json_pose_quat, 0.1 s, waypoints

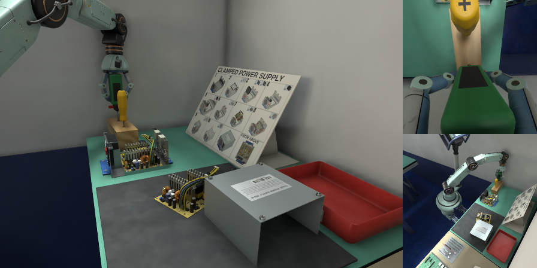R 352 474 154, -5 -12 -99, -87 49 -2, 34, tips 0 -28 146, 24 18 146, -14 10 142. Base. Camera 247 -522 330, 39 87 -31, 91 -41 1
{"arm": {"position": [0.352, 0.474, 0.154], "rotation": [0.051, 0.502, -0.863, 0.040], "gripper": 0.034, "thumb": [0.000, -0.028, 0.146], "index": [0.024, 0.018, 0.146], "middle": [-0.014, 0.010, 0.142]}, "base": [0.000, 0.000, 0.000]}

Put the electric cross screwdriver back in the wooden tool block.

{"arm": {"position": [0.352, 0.474, 0.139], "rotation": [0.051, 0.502, -0.863, 0.039], "gripper": 0.020, "thumb": [0.000, 0.003, 0.130], "index": [-0.006, -0.009, 0.124], "middle": [0.012, -0.003, 0.123]}}
